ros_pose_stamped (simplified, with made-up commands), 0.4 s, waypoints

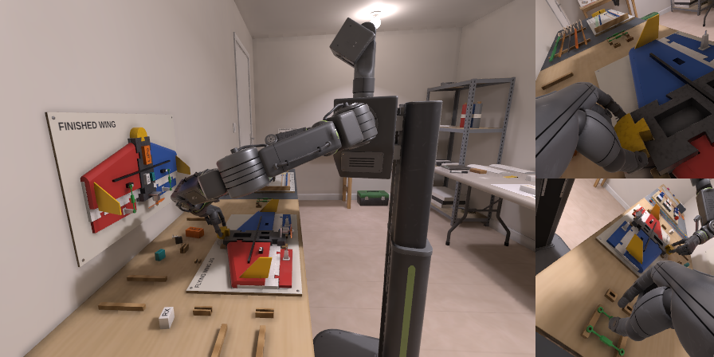R 463 -318 120, -1 0 -100, -25 97 0, 7, tips 12 25 105, 13 53 106, 5 36 62, -8 34 55, -18 33 50. L 489 181 54, -34 -10 -93, -26 97 -1, 30, tips 13 -9 104, 12 -67 105, 6 -37 56, -8 -35 50, -18 -34 45. Base. Camera 51 915 426, 33 -92 -23, -94 -33 -3
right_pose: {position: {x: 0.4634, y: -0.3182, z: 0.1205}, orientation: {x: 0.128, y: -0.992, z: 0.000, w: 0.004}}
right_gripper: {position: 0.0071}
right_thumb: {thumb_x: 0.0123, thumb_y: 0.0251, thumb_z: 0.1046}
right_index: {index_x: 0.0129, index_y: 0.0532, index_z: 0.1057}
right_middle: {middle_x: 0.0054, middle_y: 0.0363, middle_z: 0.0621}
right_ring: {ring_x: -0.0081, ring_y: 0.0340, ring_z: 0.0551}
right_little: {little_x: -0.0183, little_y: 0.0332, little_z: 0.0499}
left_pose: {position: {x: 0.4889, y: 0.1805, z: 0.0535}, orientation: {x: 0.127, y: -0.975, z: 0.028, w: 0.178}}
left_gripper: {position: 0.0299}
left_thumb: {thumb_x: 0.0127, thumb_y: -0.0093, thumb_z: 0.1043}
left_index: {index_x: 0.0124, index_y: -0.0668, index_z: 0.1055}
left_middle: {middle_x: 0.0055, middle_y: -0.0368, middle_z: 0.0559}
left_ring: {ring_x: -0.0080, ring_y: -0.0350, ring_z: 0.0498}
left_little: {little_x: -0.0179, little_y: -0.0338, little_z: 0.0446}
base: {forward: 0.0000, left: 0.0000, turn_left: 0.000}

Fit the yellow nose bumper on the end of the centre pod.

right_pose: {position: {x: 0.4634, y: -0.3182, z: 0.1207}, orientation: {x: 0.128, y: -0.992, z: -0.001, w: 0.004}}
right_gripper: {position: 0.0064}
right_thumb: {thumb_x: 0.0124, thumb_y: 0.0248, thumb_z: 0.1043}
right_index: {index_x: 0.0122, index_y: 0.0540, index_z: 0.1050}
right_middle: {middle_x: 0.0054, middle_y: 0.0364, middle_z: 0.0621}
right_ring: {ring_x: -0.0082, ring_y: 0.0339, ring_z: 0.0551}
right_little: {little_x: -0.0180, little_y: 0.0334, little_z: 0.0492}
left_pose: {position: {x: 0.4893, y: 0.1808, z: 0.0357}, orientation: {x: 0.127, y: -0.975, z: 0.028, w: 0.178}}
left_gripper: {position: 0.0150}
left_thumb: {thumb_x: 0.0122, thumb_y: -0.0143, thumb_z: 0.1043}
left_index: {index_x: 0.0128, index_y: -0.0616, index_z: 0.1051}
left_middle: {middle_x: 0.0055, middle_y: -0.0368, middle_z: 0.0558}
left_ring: {ring_x: -0.0081, ring_y: -0.0345, ring_z: 0.0501}
left_little: {little_x: -0.0177, little_y: -0.0338, little_z: 0.0445}
